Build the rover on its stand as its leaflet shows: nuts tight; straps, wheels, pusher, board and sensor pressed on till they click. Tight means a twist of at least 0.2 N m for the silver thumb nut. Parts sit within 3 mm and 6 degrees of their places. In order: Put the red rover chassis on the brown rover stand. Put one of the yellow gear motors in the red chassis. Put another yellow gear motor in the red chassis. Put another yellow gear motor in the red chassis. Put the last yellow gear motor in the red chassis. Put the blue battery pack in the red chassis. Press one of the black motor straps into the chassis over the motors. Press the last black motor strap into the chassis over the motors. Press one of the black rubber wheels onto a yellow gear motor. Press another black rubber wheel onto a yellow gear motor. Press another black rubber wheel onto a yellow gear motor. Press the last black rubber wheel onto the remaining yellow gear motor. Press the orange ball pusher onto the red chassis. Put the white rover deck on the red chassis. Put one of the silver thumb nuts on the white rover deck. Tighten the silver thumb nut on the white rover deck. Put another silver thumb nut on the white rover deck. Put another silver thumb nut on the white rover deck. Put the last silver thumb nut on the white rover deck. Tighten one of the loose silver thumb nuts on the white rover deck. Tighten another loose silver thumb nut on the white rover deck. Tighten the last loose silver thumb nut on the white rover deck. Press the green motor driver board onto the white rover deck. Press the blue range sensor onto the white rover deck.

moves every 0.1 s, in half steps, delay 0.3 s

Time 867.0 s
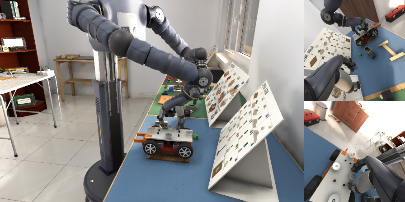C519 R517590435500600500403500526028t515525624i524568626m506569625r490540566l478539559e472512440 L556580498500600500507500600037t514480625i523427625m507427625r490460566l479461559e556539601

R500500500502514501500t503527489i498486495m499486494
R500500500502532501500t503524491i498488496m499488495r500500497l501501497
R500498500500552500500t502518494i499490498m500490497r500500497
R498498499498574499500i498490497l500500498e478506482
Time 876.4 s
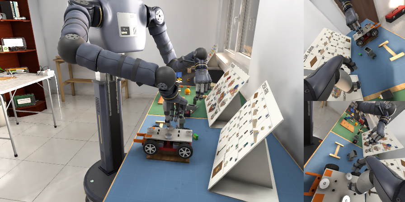C519 R517585435500600501546499589037t515521624i524573625m506573625r490540566l478539560e434515423 L556580498500600500507500600037t514480625i523427625m507427625r490460566l479461559e532559590

hold
R493476503500508500500 L507500528t501508500i500492500m500491500
R486454503500518500500 L514502558t501515500i500484500m500484500
R478442501500526500500e449464480 L516502585e486490569
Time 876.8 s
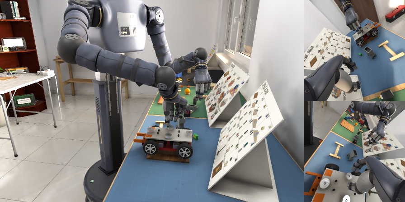C519 R517585435500600501546499589037t515521624i524573625m506573625r490540566l478539560e434515423 L556580498500600500507500600037t514480625i523427625m507427625r490460566l479461559e525562585

R475440503500532500500 L519502603t500508500e481486580
R472440504500536500500 L520504609e478480585
R473442502500536500500 L517504609e475474583
R474442500500536500500 L515504610502502501500e470470580
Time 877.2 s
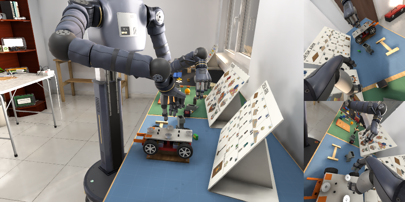C519 R513575435500600500559500581037t515521624i524573625m506573625r490540566l478539560e424509419 L559580512500600500507500600065t515493625i523413625m507413625r490460566l479461559e522560599

R473444502500536500500 L510506610e466468575
R472442504500536500500 L507506610500502500500e462466570
R472442504502534501500 L505506611500504500500e457466563
R473442502502534501500 L500506610e455466554
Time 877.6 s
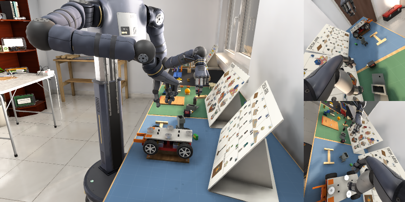C519 R507562435500600500579500562037t515521624i524573625m506573625r490540566l478539560e411501418 L563581537500600500508500600068t515495625i523412625m507412625r490460566l479461559e515554617

R473444502500536500500 L497506608503504499500e454466549
R473444502500536500500 L494506609
R473442502502536501500 L489506610502504501500
R473442502502536501500 L484508610
